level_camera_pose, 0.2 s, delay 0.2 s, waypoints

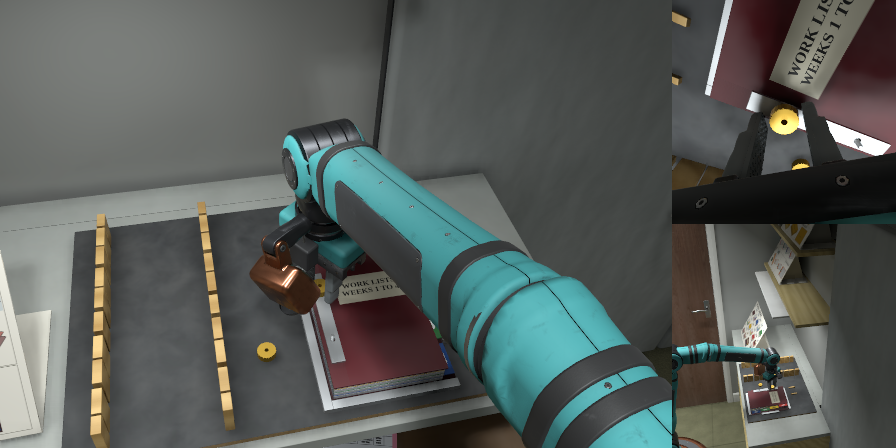R 9 706 582, 0 100 0, 76 0 -65, 34. Base. Camera 1572, 3 71 70, 100 -5 0
R502676396500600500576500435034 B500500500

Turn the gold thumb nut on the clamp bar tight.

R502676395500600500598500479034 B500501500
